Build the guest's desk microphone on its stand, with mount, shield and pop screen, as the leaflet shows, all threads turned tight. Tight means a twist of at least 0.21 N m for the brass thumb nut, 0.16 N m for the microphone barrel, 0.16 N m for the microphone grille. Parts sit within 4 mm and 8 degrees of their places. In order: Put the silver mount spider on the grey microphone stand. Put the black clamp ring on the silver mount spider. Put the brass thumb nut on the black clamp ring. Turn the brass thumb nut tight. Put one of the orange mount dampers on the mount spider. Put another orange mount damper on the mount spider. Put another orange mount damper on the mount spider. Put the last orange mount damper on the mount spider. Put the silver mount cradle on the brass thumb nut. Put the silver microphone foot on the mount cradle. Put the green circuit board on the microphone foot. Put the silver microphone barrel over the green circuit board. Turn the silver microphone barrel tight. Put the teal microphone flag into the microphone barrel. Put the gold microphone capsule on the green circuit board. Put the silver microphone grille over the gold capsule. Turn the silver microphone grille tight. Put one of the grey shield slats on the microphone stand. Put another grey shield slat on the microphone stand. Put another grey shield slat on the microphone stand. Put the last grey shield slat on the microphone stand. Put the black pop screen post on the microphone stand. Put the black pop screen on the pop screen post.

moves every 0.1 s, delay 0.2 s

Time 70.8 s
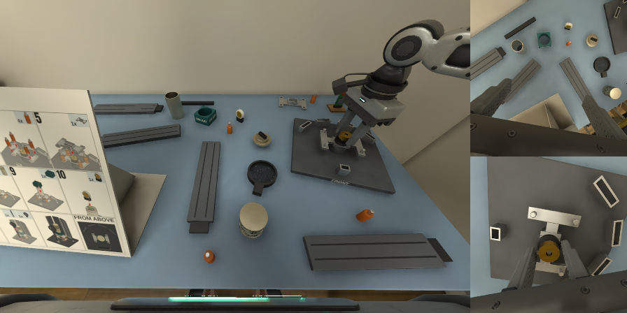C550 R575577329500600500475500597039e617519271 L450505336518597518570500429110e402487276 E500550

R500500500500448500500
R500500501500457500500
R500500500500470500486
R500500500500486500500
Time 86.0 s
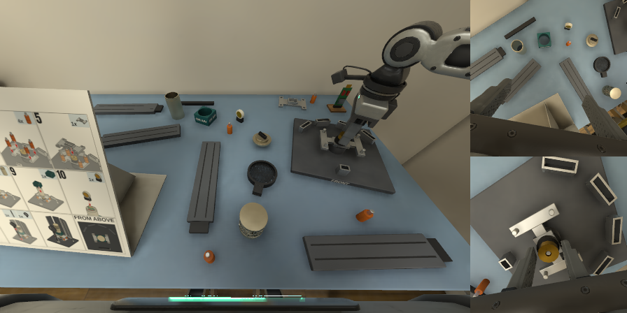C550 R575577329500600500542500591040e617518271 L450505336518597519570500429110e402487276 E500550

R500499500500445500500
R500500500500446500500
R500501500500446500500e500500500
R500500500500446500500
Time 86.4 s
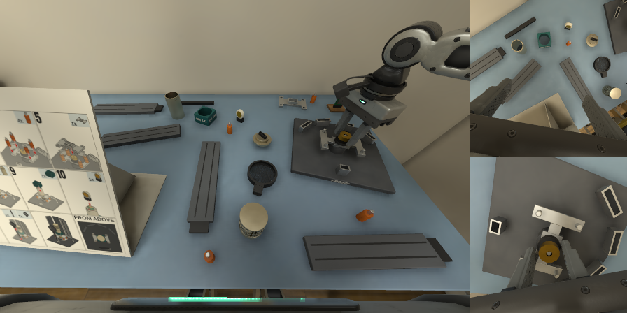C550 R575577329500600500462500593040e617519271 L450505336518597518570500429110e402487276 E500550

R499499500500453500500
R500500500500464500485
R500500500500479500500
hold
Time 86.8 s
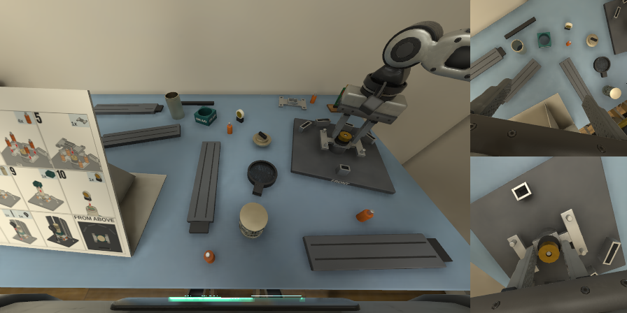C550 R575577329500600500408500540040e617520271 L450505336518597518570500429110e402487276 E500550

R500500500500499500500
R500500500500501500500
R500500500500510500500
R500500500500523500500e500496499
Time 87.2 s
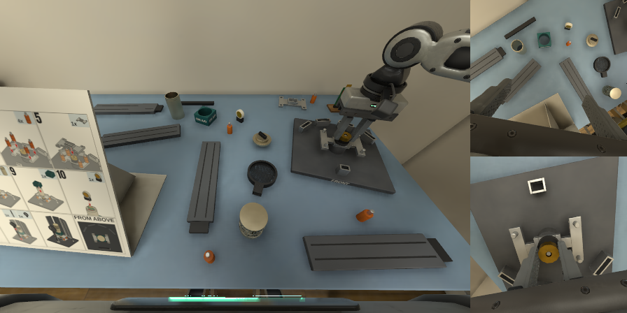C550 R575577329500600500402500522029e617520271 L450505336518597518570500429110e402487276 E500550

R500500500500537500500
R500500500500548500500
R500500500500553500500
R501500500500554500500e499498501
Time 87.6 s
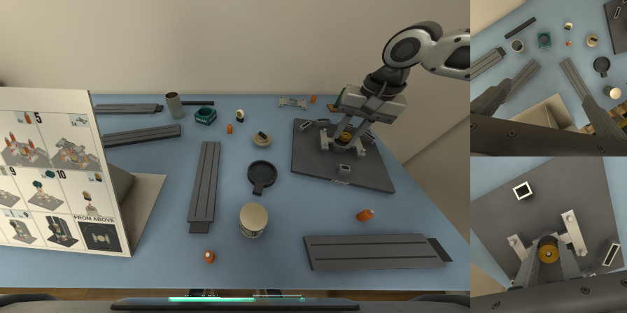C550 R575577329500600500415500552029e617519271 L450505336518597518570500429110e402487276 E500550

R501500500500555500500
R501500500500555500500e499495500
R501500500500555500500
R501500500500555500500
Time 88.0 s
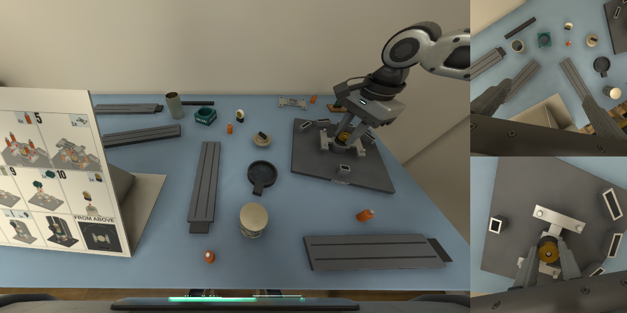C550 R575577329500600500479500598029e617519271 L450505336518597518570500429110e402487276 E500550

R501500499500555500500
R501500499500555500500e500497499
R501500499500554500500
R501500499500554500500
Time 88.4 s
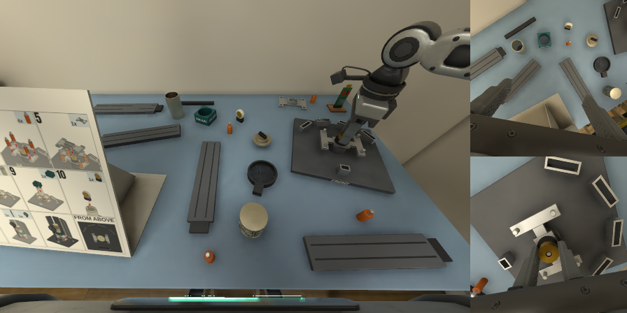C550 R575577329500600500557500582029e617518271 L450505336518597518570500429110e402487276 E500550

R500500499500555500500e500497499
R500500499500555500500
R500500499500555500500
R500500499499554500500
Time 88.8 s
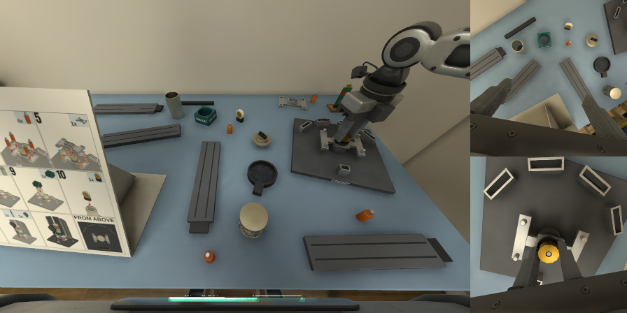C550 R575577329500600500599500514029e617517271 L450505336518597518570500429110e402487276 E500550

R500500499500546500500e499496500
R500500499500536500500
R500500499500521500500
hold
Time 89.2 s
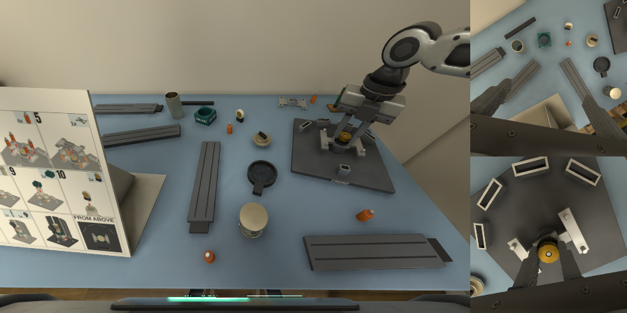C550 R575577329500600500580500440029e617516271 L450505336518597518570500429110e402487276 E500550

hold
R500500499500500500510
hold
hold
hold
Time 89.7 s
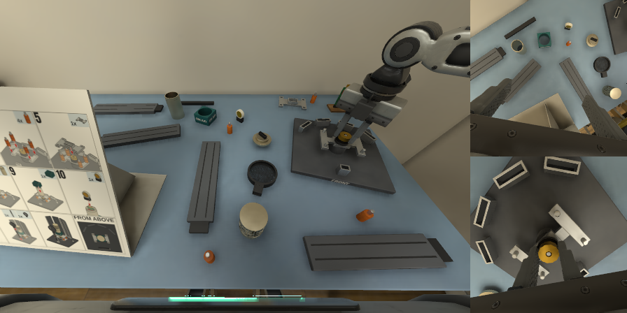C550 R575577329500600500567500426029e617516271 L450505336518597518570500429110e402487276 E500550

hold
hold
R500500500500499500500
R500500500500490500500
R500500500500477500500
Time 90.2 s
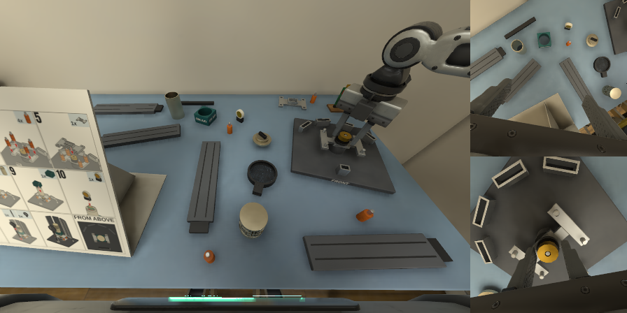C550 R575577329500600500568500426039e617516271 L450505336518597518570500429110e402487276 E500550

R500500500500463500500
R500500500500452500500e500500500
R500500500500447500500
R500500500500446500500
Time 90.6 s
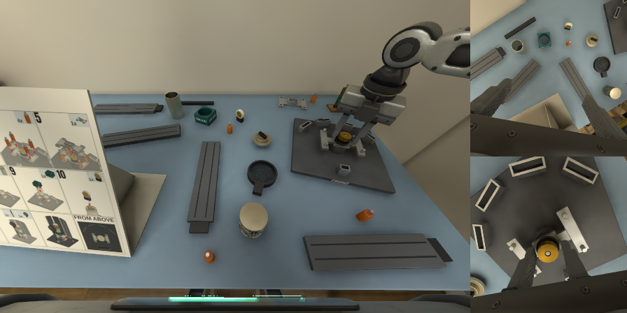C550 R575577329500600500588500452039e617517271 L450505336518597518570500429110e402487276 E500550

R500500500499445500500
R500500500499445500500e499501502
R500500501500446500500
R500500500500446500500e500500500
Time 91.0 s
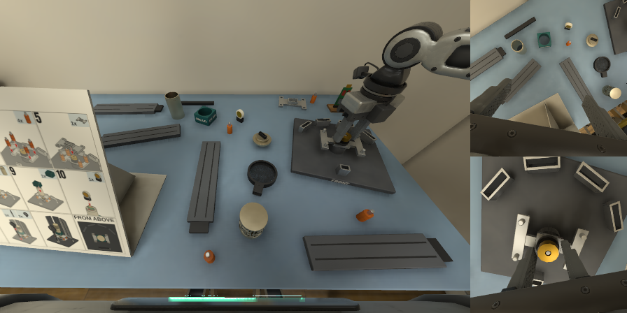C550 R575577329500600500595500531039e617518271 L450505336518597518570500429110e402487276 E500550

R500501500500446500500
R499500500500445500500
R500500500500445500500e500500500
R500500500500446500500
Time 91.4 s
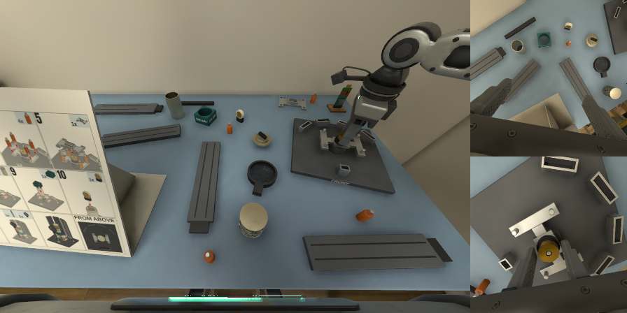C550 R575578329500600500543500590039e617518271 L450505336518597518570500429110e402487276 E500550

R500500500500446500500
R500500500500445500500
R500500500500445500500e500500500
R500500500500446500500
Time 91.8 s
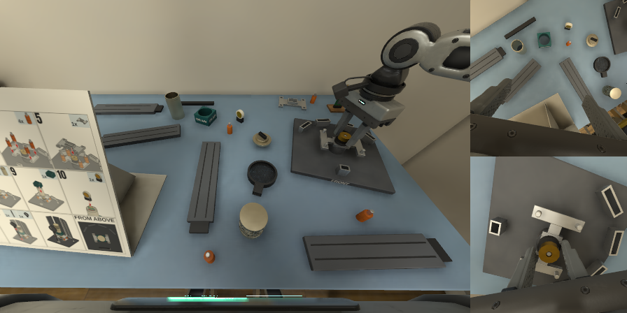C550 R575578329500600500463500593039e617519271 L450505336518597518570500429110e402487276 E500550

R500500500500454500500
R500500500500465500486
R500500500500479500500
hold
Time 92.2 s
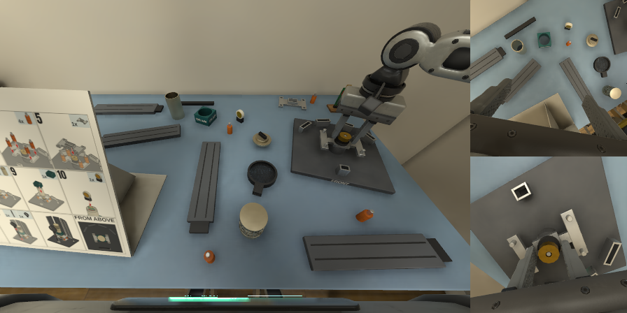C550 R575578329500600500408500540039e617520271 L450505336518597518570500429110e402487276 E500550

hold
R500500500500501500495
R500500500500510500500
R500500500500523500500e500496499
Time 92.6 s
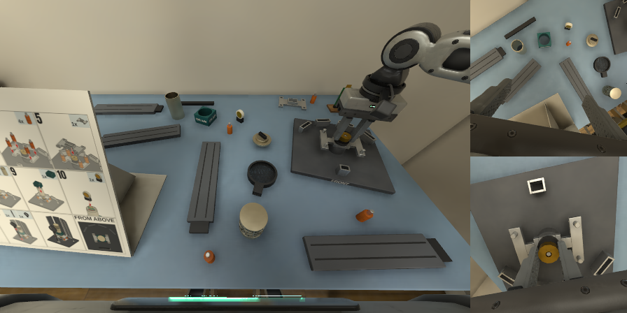C550 R575578329500600500403500522029e617520271 L450505336518597518570500429110e402487276 E500550

R500500500500537500500
R500500500500548500500
R500500500500553500500
R500500500500554500500e500496499
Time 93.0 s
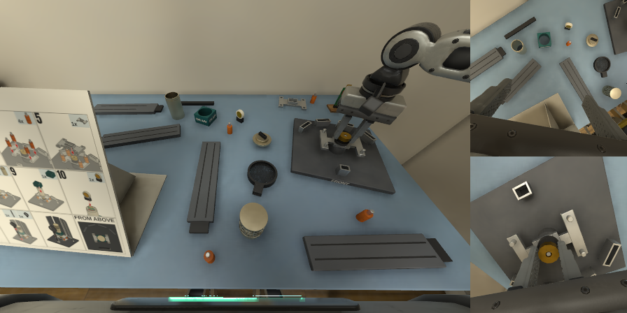C550 R575578329500600500415500552029e617519271 L450505336518597518570500429110e402487276 E500550

R501500500500555500500
R501500500500555500500
R501500500500555500500
R501500500500555500500e500496499
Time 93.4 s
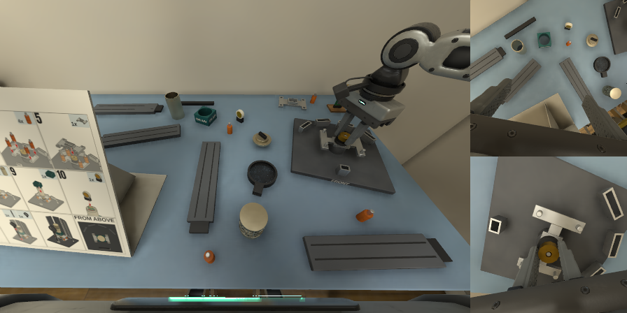C550 R575578329500600500479500598029e617519271 L450505336518597518570500429110e402487276 E500550

R501500499500555500500
R501500499500554499500
R501500499500554499500
R500500499500555500500e499496500
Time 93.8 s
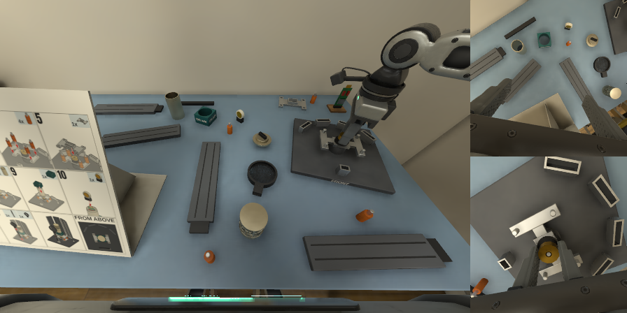C550 R575578329500600500558500582029e617518271 L450505336518597518570500429110e402487276 E500550

R500500499500555500500
R500500499500555500500
R500500499500555500500
R500500499500554500500e499496500
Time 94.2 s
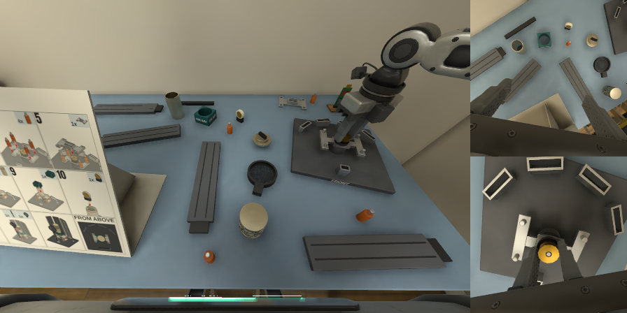C550 R575578329500600500599500513029e617517271 L450505336518597518570500429110e402487276 E500550

R500500499500546500500
R500500499500535500500
R500500499500521500500
R500500499500508500500
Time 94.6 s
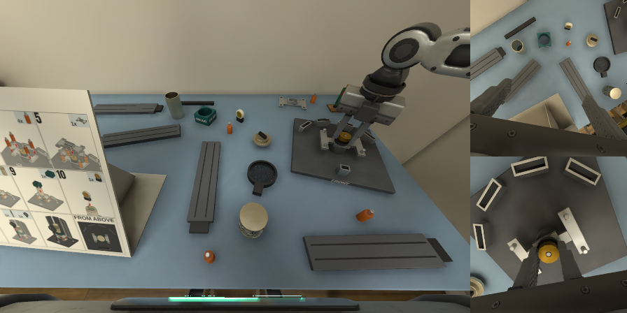C550 R575578329500600500580500440029e617516271 L450505336518597518570500429110e402487276 E500550

hold
hold
R500500499500500500510
hold
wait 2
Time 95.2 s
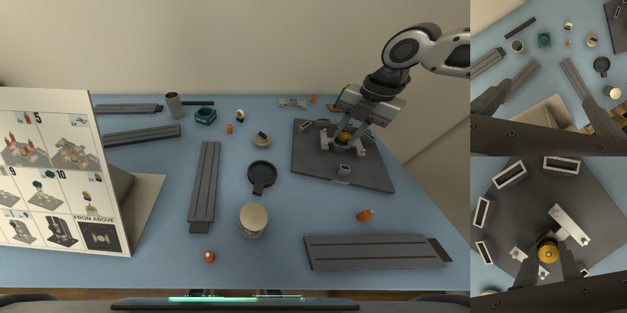C550 R575578329500600500567500426029e617516271 L450505336518597518570500429110e402487276 E500550

hold
hold
hold
hold
R500500500500495500500
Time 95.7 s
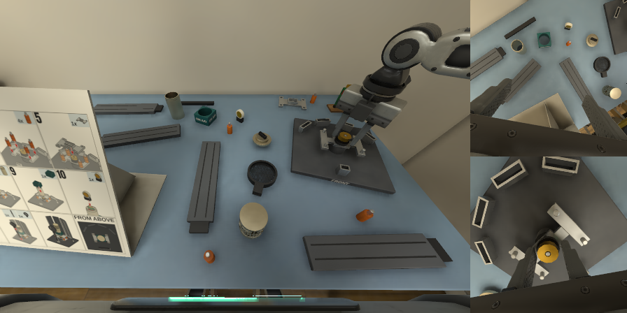C550 R575578329500600500567500426039e617516271 L450505336518597518570500429110e402487276 E500550

R500500500500483500500
R500500500500470500500
R500500500499457500500e499498501
R500500500499449500500
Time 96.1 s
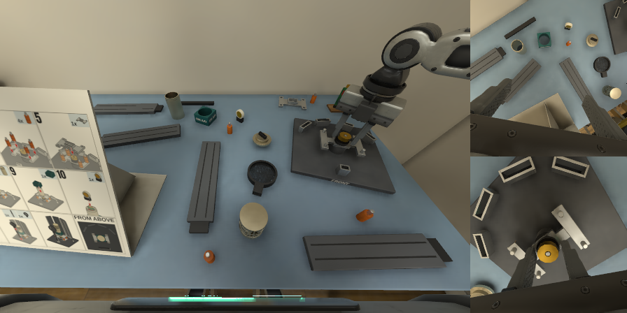C550 R575578329500600500579500439039e617516271 L450505336518597518570500429110e402487276 E500550

R500499501500446500500
R500500500500445500500
R500500500500445500500e500501500
R500500500500446500500
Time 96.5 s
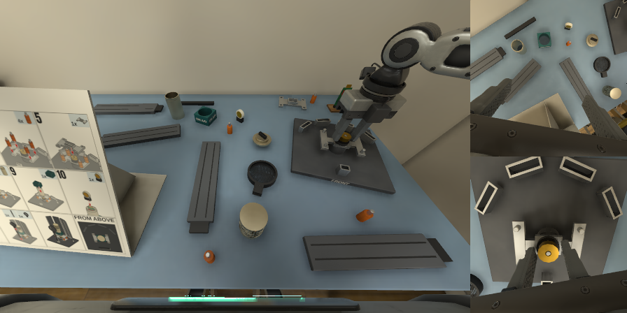C550 R575578329500600500600500510039e617517271 L450505336518597518570500429110e402487276 E500550

R500500500500446500500
R500500500500445500500e501501499
R500500500500445500500
R500500500500445500500
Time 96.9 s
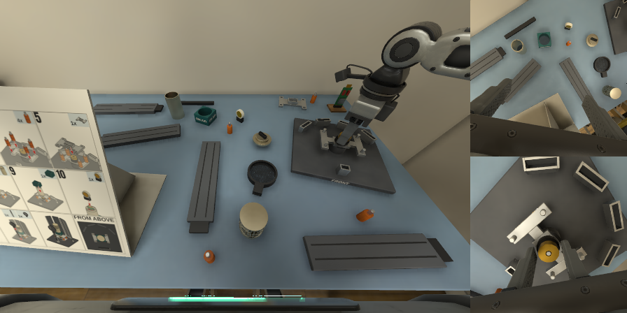C550 R575578329500600500560500580039e617518271 L450505336518597518570500429110e402487276 E500550

R500501500500446500500e500500500
R500500500500446500500
R500499500500445500500
R500500500500445500500
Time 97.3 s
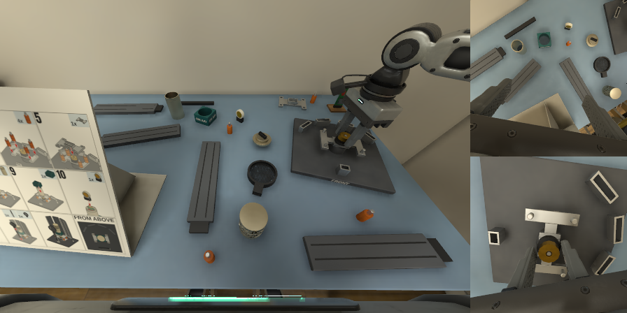C550 R575578329500600500483500598039e617518271 L450505336518597518570500429110e402487276 E500550

R500501500500445500500e500500500
R500500500500449500500
R499499500500459500500
R500500500500472500482
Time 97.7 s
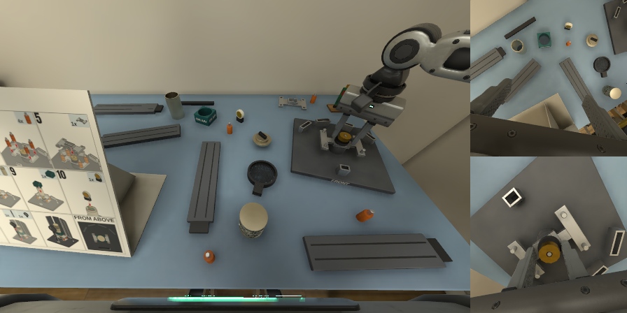C550 R575578329500600500416500554039e617519271 L450505336518597518570500429110e402487276 E500550

R500500500500486500500
hold
hold
R500500500500505500500
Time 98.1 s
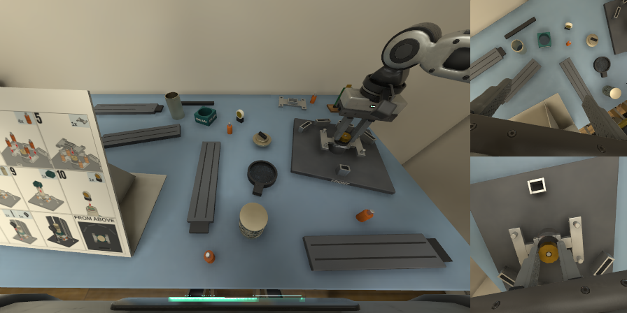C550 R575578329500600500402500522027e617520271 L450505336518597518570500429110e402487276 E500550

R500500500500517500500
R500500500500531500500
R500500500500544500500e500496499
R500500500500553500500
